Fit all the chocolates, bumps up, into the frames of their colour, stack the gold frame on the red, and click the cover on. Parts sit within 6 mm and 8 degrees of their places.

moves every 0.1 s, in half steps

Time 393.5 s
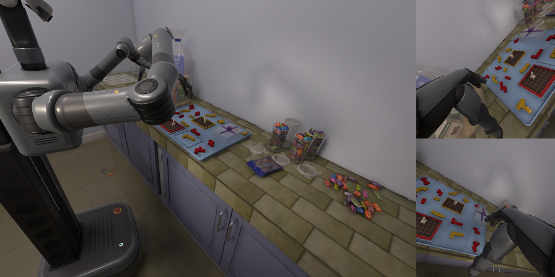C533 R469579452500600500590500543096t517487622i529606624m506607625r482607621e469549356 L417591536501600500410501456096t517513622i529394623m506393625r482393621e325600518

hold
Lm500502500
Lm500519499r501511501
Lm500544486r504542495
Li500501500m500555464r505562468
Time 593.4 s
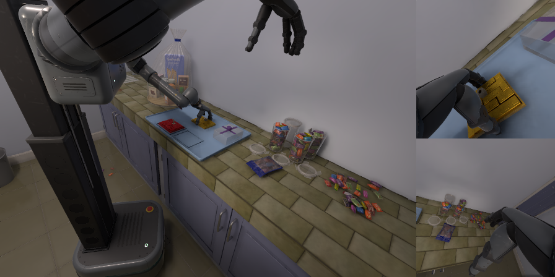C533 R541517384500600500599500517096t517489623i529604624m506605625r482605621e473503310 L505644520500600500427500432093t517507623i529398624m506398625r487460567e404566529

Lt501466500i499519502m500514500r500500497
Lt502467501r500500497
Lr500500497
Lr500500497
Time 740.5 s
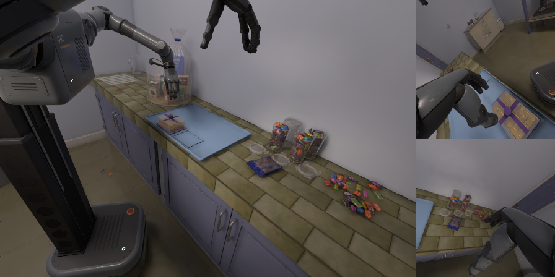C533 R512517379500600500599500517096t517489623i529604624m506605625r482605621e444504305 L455597502500600500454500589060t517492624i527415624m506415624r487460566e366514535

hold
hold
hold
hold
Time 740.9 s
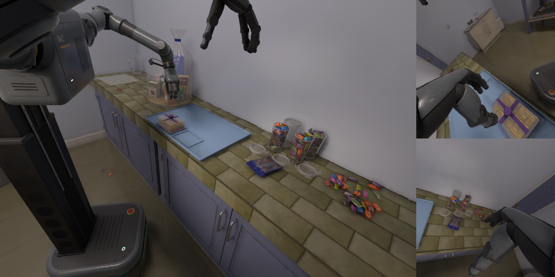C533 R512517379500600500599500517096t517489623i529604624m506605625r482605621e444504305 L455597502500600500454500589060t517492624i527415624m506415624r487460566e366514535

done
